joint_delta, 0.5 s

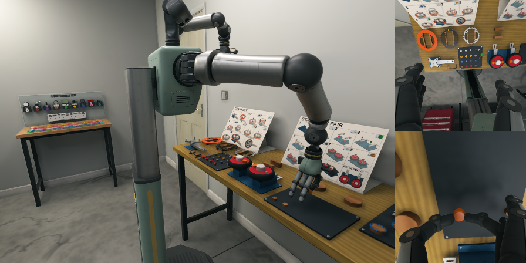R joints 86 61 -118 93 -58 -3 -67, 476 -416 41, 0 0 -100, -99 -16 0, 15, tips 0 -19 129, 23 86 141, 0 14 131, -23 82 144. L joints -19 146 51 110 -82 54 -120, 431 223 529, 0 0 -100, 0 -100 0, 126, tips 0 76 145, 23 -74 147, 0 -74 147, -23 -74 147. Torso joints 872. Base. Camera -208 -980 495, 34 91 -24, 93 -36 -3

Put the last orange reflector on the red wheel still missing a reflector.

R561511507726423437697485t500506497i500493503m500491496r500496502 L500501500498499500499500 B500500500
